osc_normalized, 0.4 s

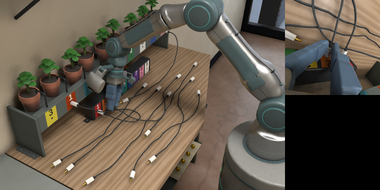R 636 107 34, -1 31 -95, 2 95 31, 12. Base. Camera -8 1009 886, 39 -71 -58, -87 -49 1

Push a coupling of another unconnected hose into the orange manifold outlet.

[0.023, 0.001, -0.004, -0.008, -0.020, 0.000, 1.00, -0.003, 0.000, 0.001]
